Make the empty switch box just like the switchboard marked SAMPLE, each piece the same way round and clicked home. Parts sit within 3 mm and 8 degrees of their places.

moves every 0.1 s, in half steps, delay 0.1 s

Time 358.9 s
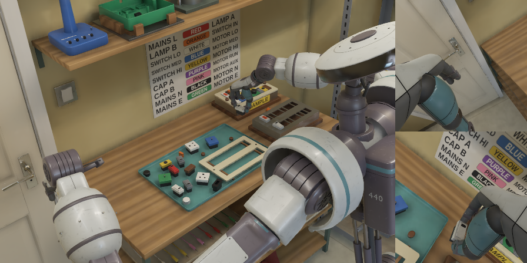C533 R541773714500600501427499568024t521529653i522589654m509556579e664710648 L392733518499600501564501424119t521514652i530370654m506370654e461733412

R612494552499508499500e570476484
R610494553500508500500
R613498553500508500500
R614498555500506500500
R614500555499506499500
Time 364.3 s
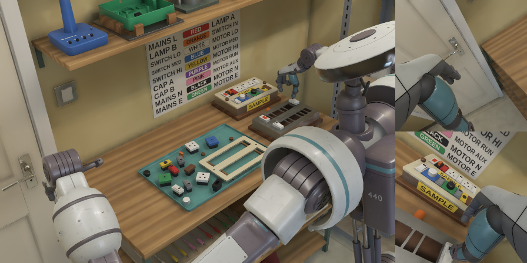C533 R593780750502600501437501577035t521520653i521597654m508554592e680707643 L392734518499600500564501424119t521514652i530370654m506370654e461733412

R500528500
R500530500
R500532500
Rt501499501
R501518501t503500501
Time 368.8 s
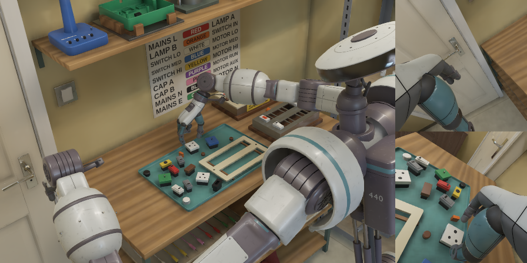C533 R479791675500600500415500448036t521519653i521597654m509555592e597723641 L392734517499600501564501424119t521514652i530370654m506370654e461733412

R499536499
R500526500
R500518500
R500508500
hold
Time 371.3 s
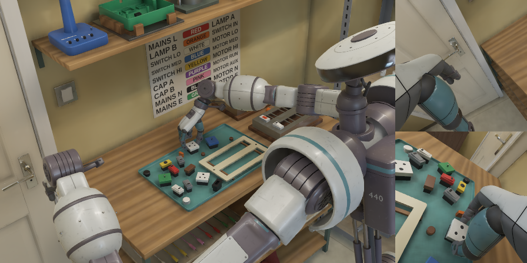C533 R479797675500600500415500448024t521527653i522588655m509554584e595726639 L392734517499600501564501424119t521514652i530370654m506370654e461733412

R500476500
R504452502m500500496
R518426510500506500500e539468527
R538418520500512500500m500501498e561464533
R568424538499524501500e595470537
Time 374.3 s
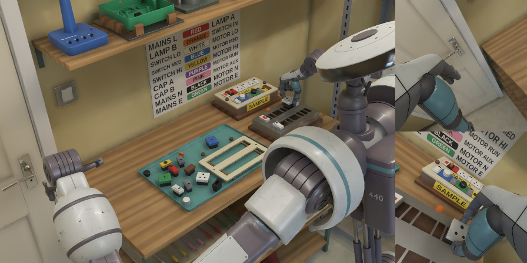C533 R593781736500600500436500577024t521527653i522588655m509555579e690704638 L392734518499600501564501424119t521514652i530370654m506370654e461733412

hold
R499500499
R500502497500502500500
R502506496
R501510499
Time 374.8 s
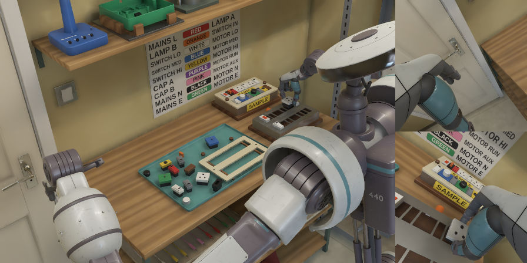C533 R593781735500600500437500578024t521527653i522588655m509556579e690705638 L392734518499600501564501424119t521514652i530370654m506370654e461733412

R500512500
R500512500e499498501
R500510500e500496503
R500510500
R499510499
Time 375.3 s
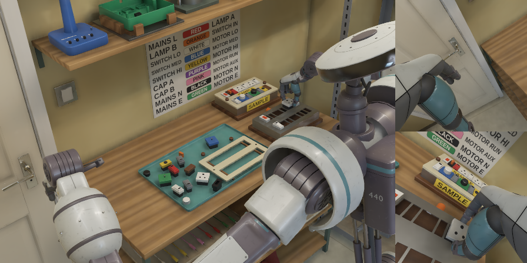C533 R593784735500600500437500578024t521527653i522588655m509556579e690705638 L392734517500600500564501424119t521514652i530370654m506370654e461734412

R500510500
R500510500
R500512500
R500510500
R500512500
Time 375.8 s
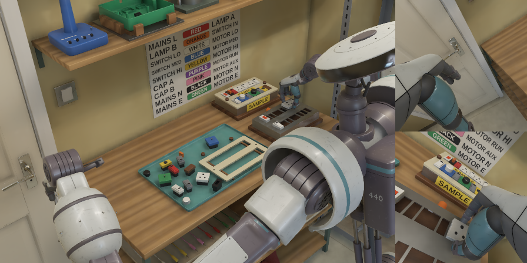C533 R593786735500600500437500578024t521527653i522588655m509556579e689706638 L392734517499600501564501424119t521514652i530370654m506370654e461733412

hold
R500502503500500500500
R500502500
R500502500
hold
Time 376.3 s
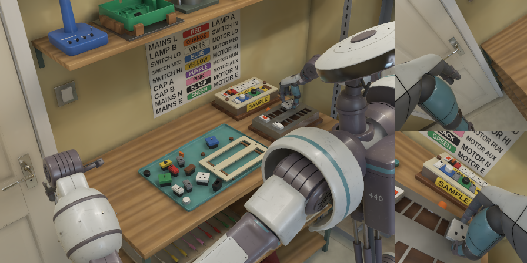C533 R593786735500600500437500578024t521527653i522588655m509556579e690706638 L392734517499600501564501424119t521514652i530370654m506370654e461734412

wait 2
Rt502516497i502485497
R500500500t501508499i501493499
Rt500499500i500501500
R500498500
R500496500
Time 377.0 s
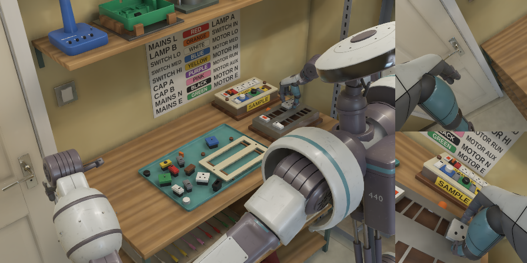C533 R593786735500600500437500578027t521525653i522589655m509556579e690706638 L392734517499600501564501424119t521514652i530370654m506370654e461733412

R500488500t500499500i500501500
R499480501t500499500
R496472504t500495500i499505500m500500501
R493470510t500494500i499507500m500499506
R478480526i499505500m500500507
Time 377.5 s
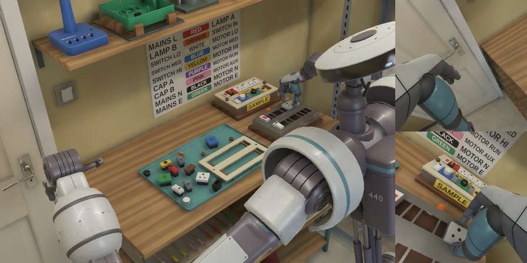C533 R592782736500600501437499578032t521522653i522593655m509556580e690704639 L392734517499600501564501424119t521514652i530370654m506370654e461733412

R465494541t500498500m500500507
R462504538m500500507
R475506526m500499506
R491510511501500499500m500499505
R500514503
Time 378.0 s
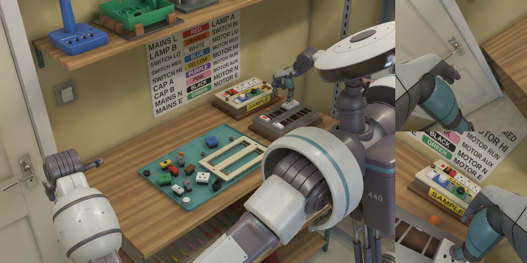C533 R586781743500600500437500578036t521519653i521596655m509555591e680708642 L391734518500600500564501424119t521514652i530370654m506370654e461733412

R503520500
R501526499
R500524500
R500526500
R500526500
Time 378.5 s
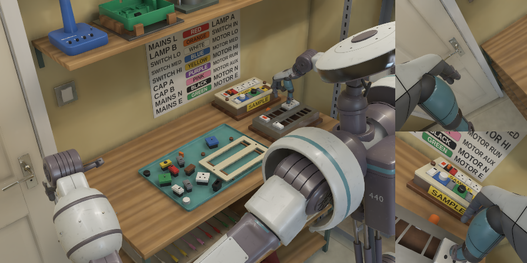C533 R586783743500600500437500578036t520519653i521596655m509554593e679709642 L392734517499600501564501424119t521514652i530370654m506370654e461733412

R501520501
R501502501t502501500
R501484501
R501480501
Rt501500500
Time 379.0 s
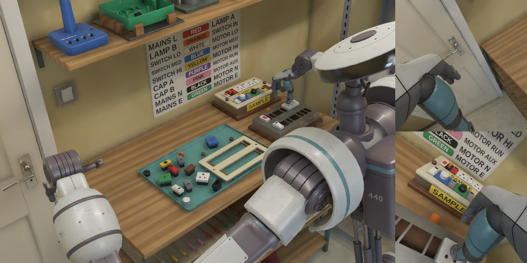C533 R586782744501600499437501577035t521520653i521596655m509554593e680708642 L392734518500600500564501424119t521514652i530370654m506370654e461734412

hold
hold
R492486488500494500500i500499500e506486500
R482476473500488500500t499501500
R468472448500478500500
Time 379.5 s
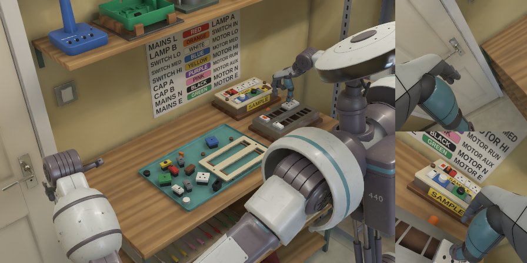C533 R585779742500600500435500576035t522520653i521596655m509554593e682706642 L392734518499600501564501424119t521514652i530370654m506370654e461733412

R456484424500470500500
R444490405500462500500
R435492396497458500500
R433496390497454500500e500500500
R433498390497454500500e496500501
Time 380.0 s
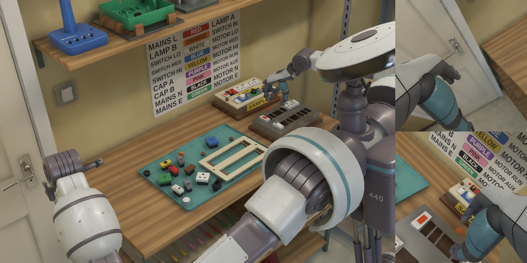C533 R570776718501600501413500550034t521520653i521596655m509554593e684706641 L392734517499600501564501424119t521514652i530370654m506370654e461733412

R434498392497454500500e490504504
R433500390497454500500
R433500390497454500500
R431498389497454500500
R433502390497456500500
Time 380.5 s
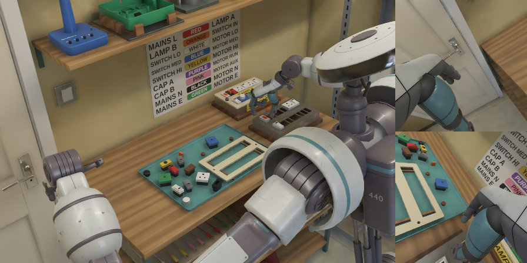C533 R553775690501600502401500512034t521520653i521596655m509554593e680708642 L392734517499600501564501424119t521514652i530370654m506370654e461733412

R433502390497454500500e459518511
R433502390497454500500e453516514
R433500390497454500500
R433504390497456500500
R431502392497454500500
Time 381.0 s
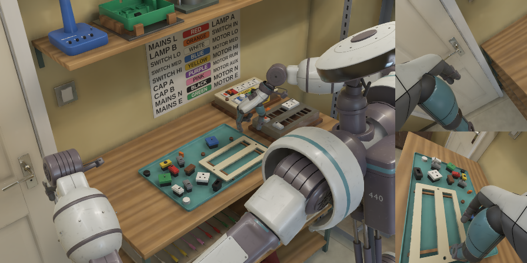C533 R538776665500600501403501476034t521520653i521596655m509554593e669714645 L392734517500600500564501424119t521514652i530370654m506370654e461733412

R433502390497454500500e425524513
R433504390499454499500e420522512
R433506390499456499500e415524509
R433508390499456499500e408528504
R434512392499456499500e405528501
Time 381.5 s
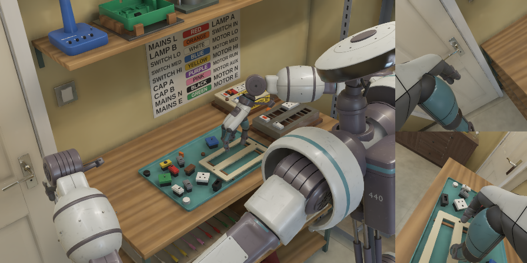C533 R519777635501600500422501437034t521520653i521596655m509554593e648720648 L392734517499600500564501424119t521514652i530370654m506370654e461733412

R434512395499456501500e401526497
R442520403499460501500
R452526419499466499500
R466536444499476499500
R479540463500486500500
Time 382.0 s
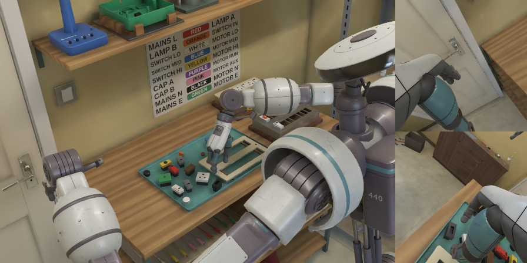C533 R505782613501600500446501416034t521521653i521596655m509554593e626727646 L392734517499600500564501424119t521514652i530370654m506370654e461733412

R492538483
R497528494499498501500
R500514500
hold
hold
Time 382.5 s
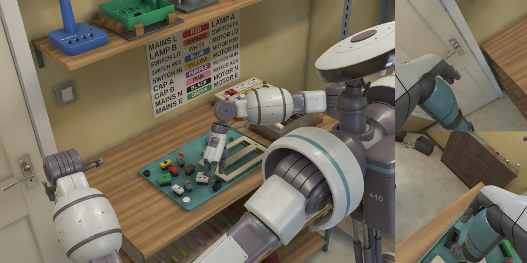C533 R504789610501600500449500414034t521521653i521596655m509554593e624730644 L392734518499600500564501424119t521514652i530370654m506370654e461733412

R500512500
R497524500503502500500
R499534499e499508496
R500532500e500506497
R501528501
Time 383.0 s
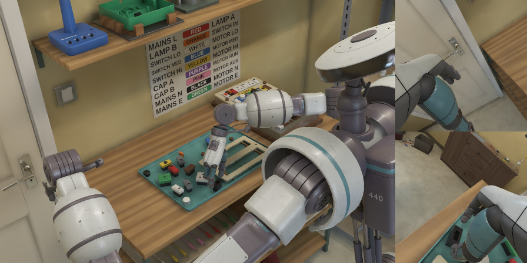C533 R504794610501600501448501415034t521521653i521596655m509554593e624732643 L392734517499600501564501424119t521514652i530370654m506370654e461733412

R500520500
hold
hold
hold
Rt500501500i500498500
Rt501504500i501494500
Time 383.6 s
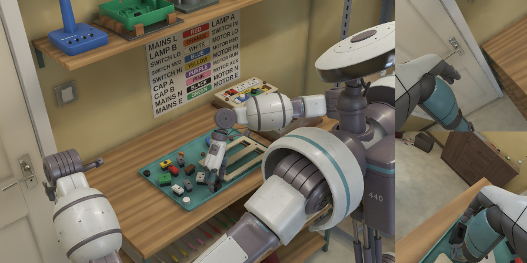C533 R504797610501600501448501415034t521521653i521595655m509554593e624733643 L392734517499600501564501424119t521514652i530370654m506370654e461733412

hold
Rt500504500i501494500
Rt500504500i501495500
Ri500497500
Ri500496499
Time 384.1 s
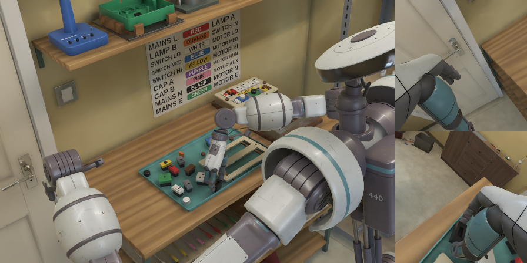C533 R504797610501600501448501415026t521525653i522589655m509554593e624733643 L392734517499600501564501424119t521514652i530370654m506370654e461733412

Rt501509499i501490498m500500497
Rt501515497i502484496m500499496
Rt501516497m500499496
Rt501517497i502484497m500500496
Rm500500496
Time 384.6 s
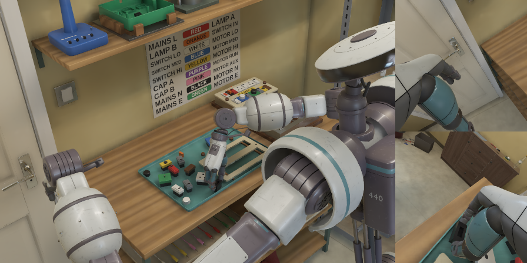C533 R504797610501600501448501415024t522526653i522587654m509554588e624733643 L392734517499600501564501424119t521514652i530370654m506370654e461733412

Rm500500496
Rm500500496
hold
R500496500m500500496
R501478501
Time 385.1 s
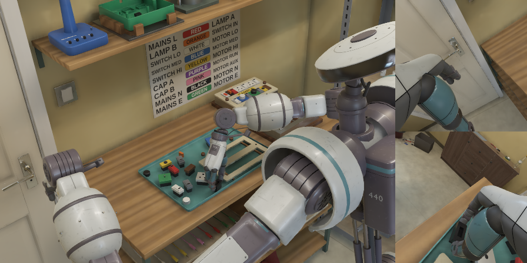C533 R504797610501600501448501415024t521526653i522587655m509554582e624733643 L392734517499600501564501424119t521514652i530370654m506370654e461733412

R501454504500502500500
R508430514500508500500m500501498
R519420529500516500500
R536426559500530500500e564456522
R551442587499544501500e589456518
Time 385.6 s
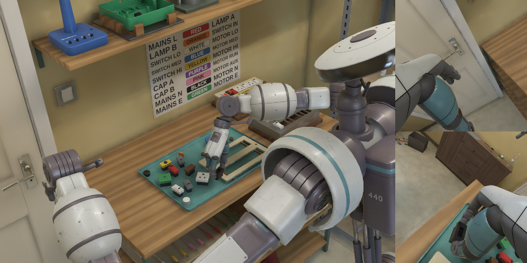C533 R509779619501600501435501424024t521526653i522587655m509555579e631725646 L391734517500600501564501424119t521514652i530370654m506370654e461733412

R562460604497552500500e606462510
R566474605497556500500e606468502
R566484608500556500500
R565488607500556500500
R563490608500558500500
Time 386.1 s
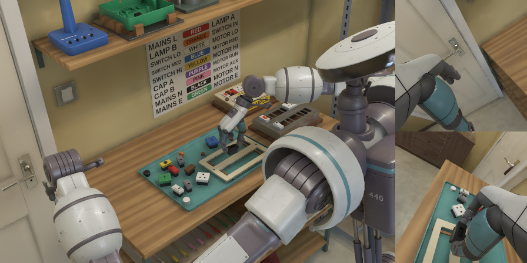C533 R524773643501600500409500459024t521526653i522587655m509555579e657717647 L392734517499600501564501424119t521514652i530370654m506370654e461734412

R564492610501558499500
R566496611501558499500e575468490
R566498608503556500500e568468488
R566500608503556500500e561474486
R564498610503558500500e551478485
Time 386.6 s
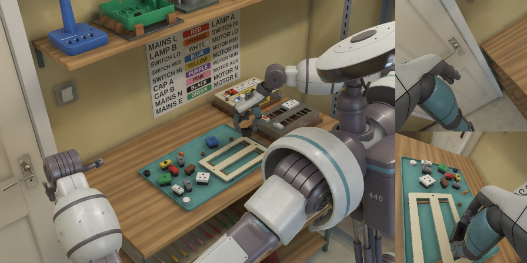C533 R542772674501600499401501514024t521526653i522587655m509555579e675710644 L392734517499600501564501424119t521514652i530370654m506370654e461734412

R564502610501558499500e543482487
R563502608501558499500e534484490
R564508610501558499500
R563508608503556500500
R559510598503552500500
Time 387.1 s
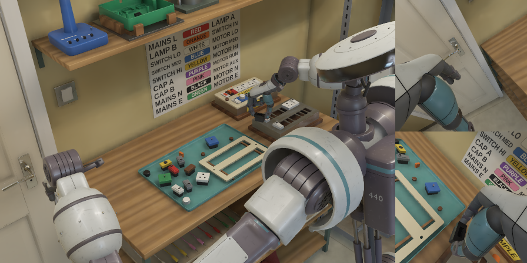C533 R557773699501600499417501556024t521526653i522587655m509555579e684707641 L392734517499600501564501424119t521514652i530370654m506370654e461733412

R551518584501544499500
R538524563503534497500
R524530546503524497500
R512530524
R503528509501504499500
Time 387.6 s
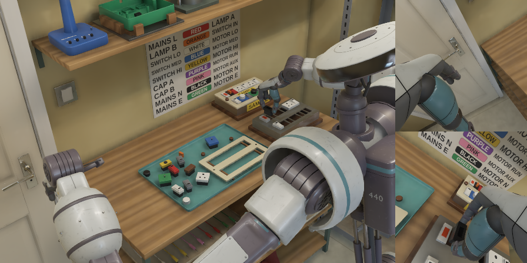C533 R567779714501600499436502576024t521526653i522587655m509555579e683709641 L392734518499600501564501424119t521514652i530370654m506370654e461733412

R501516501
hold
hold
hold
hold
R499502499501502501500
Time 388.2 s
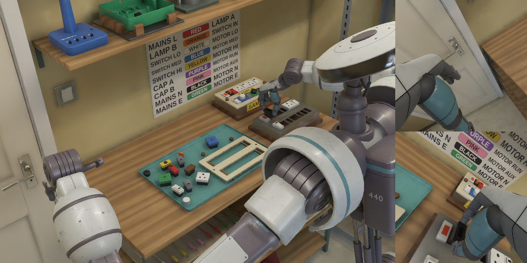C533 R567781714502600499436502577024t521526653i522587655m509555579e683709641 L392734517499600501564501424119t521514652i530370654m506370654e461733412

R497504497
R499508499
R499510499
R500512500
R500512500e499496501
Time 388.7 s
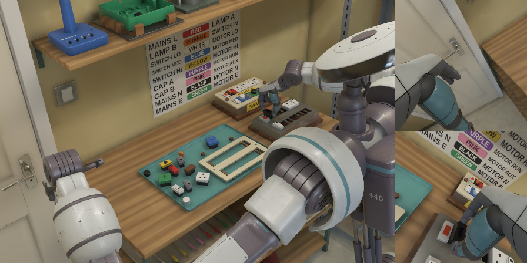C533 R566782713501600500437501577024t521526653i522587655m509555579e683710640 L392734517499600501564501424119t521514652i530370654m506370654e461733412

R500512500
R500514500
R500518500500500500500
R499512501
R500514500
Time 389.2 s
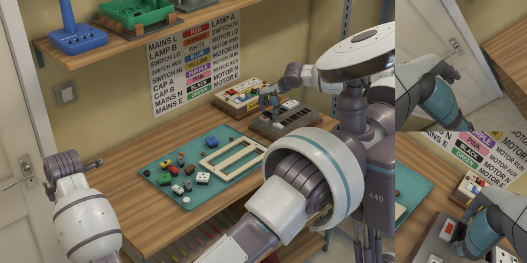C533 R566785714501600500437501577024t521526653i522586655m509555579e683710640 L392734517500600501564501424119t521514652i530370654m506370654e461733412

R500514500
R500514500
R500516500
R499502501
R500500500t503517497m500501500
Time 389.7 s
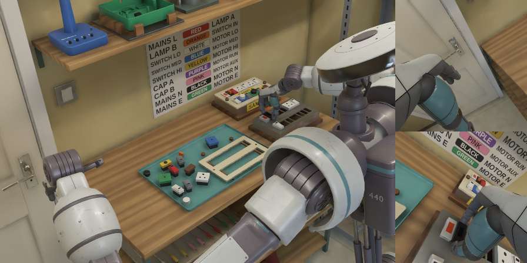C533 R566786713500600500437500577024t521526653i522587655m509555579e683711640 L392734517499600501564501424119t521514652i530370654m506370654e461733412

hold
hold
R500502500
hold
Rt502515497i502486497
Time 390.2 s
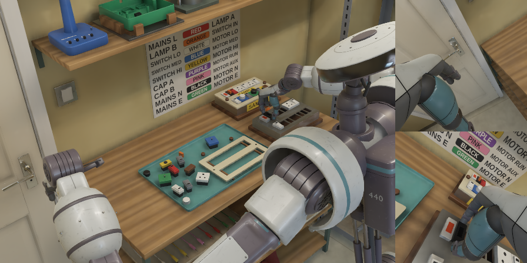C533 R566786714501600500437500577025t522526653i522586655m509556579e683711640 L392734517499600501564501424119t521514652i530370654m506370654e461733412

Rt501507499i501494499
R500500500t500499500i500501500
R500498500
R500496500
R500490500t500499500i500501500
R500482500t500498500
R497474503t500495500i499506500m500499502
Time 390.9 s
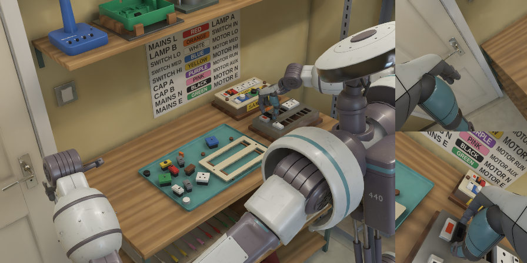C533 R566783714501600500437500577029t521523653i522589655m509556579e683710640 L392734518499600501564501424119t521514652i530370654m506370654e461733412

R496470504t500493500i499508500m500499507
R484476518t500496500m500498509
R468488536t500499500m500499509
R465500538t500501500m499500507
R474506527
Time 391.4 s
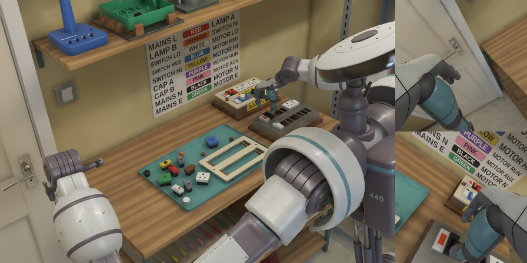C533 R561780719501600500437501577037t521518653i521597655m509554590e677711643 L392734517499600500564501424119t521514652i530370654m506370654e461733412

R488510514t500501500
R498518504
R501526499m500500501
R501530499
R500532500
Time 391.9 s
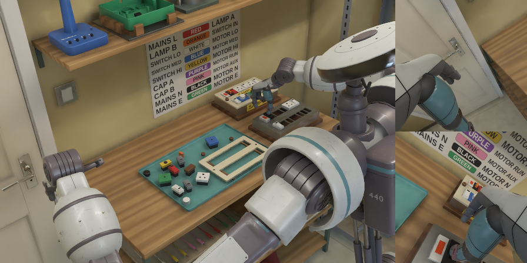C533 R560783721501600500437501577037t520518653i521597655m508554593e674713643 L392733517499600501564501424119t521514652i530370654m506370654e461733412

R500536500t502501500
R501534501
hold
R504512502t504502501e510496499
R503490500
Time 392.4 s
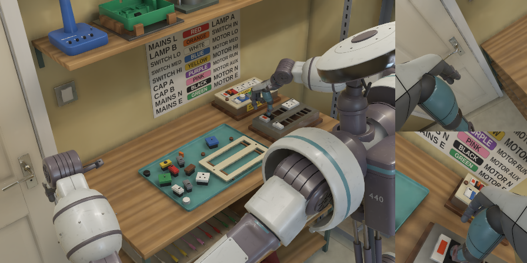C533 R560784721502600499437503577035t520520653i521597655m508554593e673713644 L392734517500600500564501424119t521514652i530370654m506370654e461734412

R501484501
R499484501
Rt499499500
hold
hold
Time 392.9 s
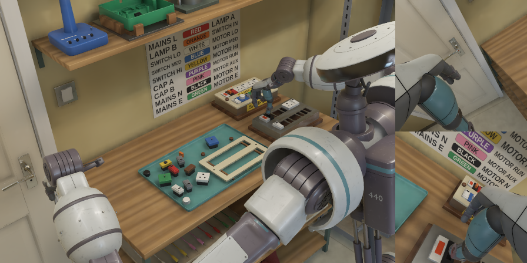C533 R560782721501600500437501577035t522520654i521597655m508554593e675712643 L392734517499600501564501424119t521514652i530370654m506370654e461733412

R493490496500496500500
R483476485500490500500
R464468465500478500500
R445478442500466500500
R427486423500456500500
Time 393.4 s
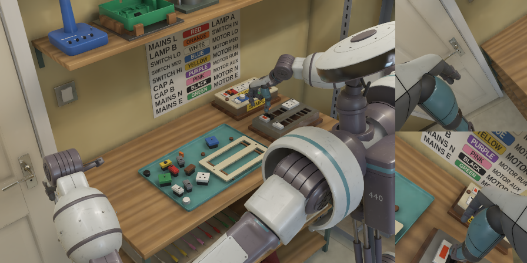C533 R551776712501600501424500565036t522519654i521597655m508554593e674711644 L392734517499600501564501424119t521514652i530370654m506370654e461733412

R415492412499448501500e466504510
R410494409497444500500e454506513
R408496408497444500500e446510512
R410500407497444500500e439518511
R408498408499444501500e433518511
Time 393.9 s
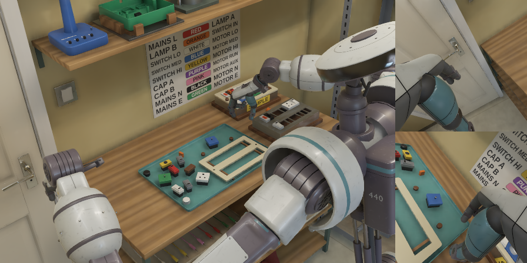C533 R531775691501600501404501526036t522519654i521597655m508554593e662713647 L392734518499600500564501424119t521514652i530370654m506370654e461733412

R410500407499444501500e423520509
R410502407497444500500e416522507
R408502408497444500500e409520506
R408506408497444500500e401522502
R408504408500444500500e397520498
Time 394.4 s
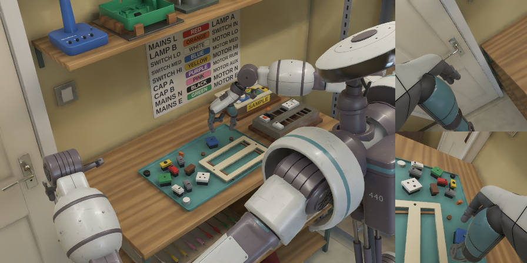C533 R505776666500600500404500472036t522519654i521597655m508554593e640719649 L392734518499600500564501424119t521514652i530370654m506370654e461733412

R408504408500446500500e391518492
R410510407500446500500e384516488
R411512408499446501500e379514482
R418518415497448500500
R427526426499456499500
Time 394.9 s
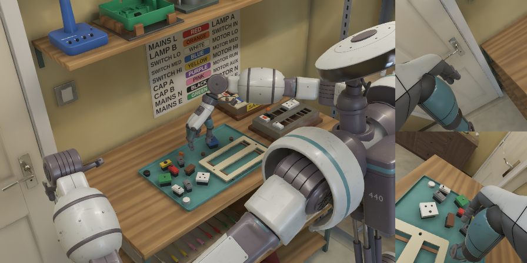C533 R483779643500600500427500431036t522519654i521597655m508554593e611723645 L392734517499600500564501424119t521514652i530370654m506370654e461733412

R448536445500468500500
R467542465500480500500
R485540484500490500500
R495532494
R500520500
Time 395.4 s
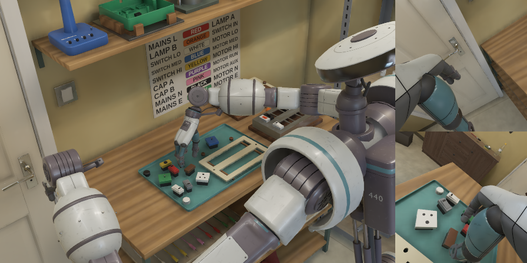C533 R477787637500600500437500422036t522519654i521597655m508554593e598727640 L392734517499600500564501424119t521514652i530370654m506370654e461733412

hold
hold
hold
R503512500
R504526499
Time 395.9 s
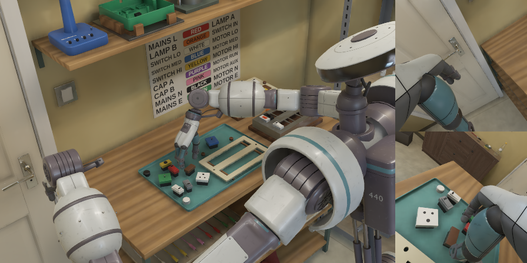C533 R477789636500600500437500422036t522519654i521597655m508554593e599728640 L392734517499600501564501424119t521514652i530370654m506370654e461733412

R504536499e502510496
R501534499e499508496
R500526500
R501520499
R500510500
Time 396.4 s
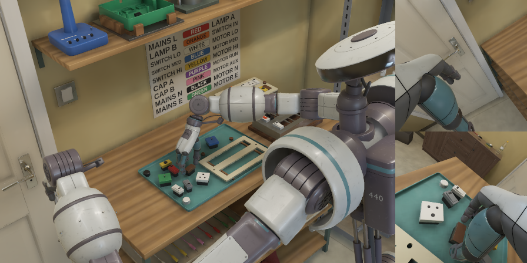C533 R477797636500600500437500422036t522519654i521597655m508554593e599731638 L392734517500600501564501424119t521514652i530370654m506370654e461733412

hold
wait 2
Rt499504500i500496500
Rt500507500i501492500
Rt500505500i501494500
Rt500504500i501494500
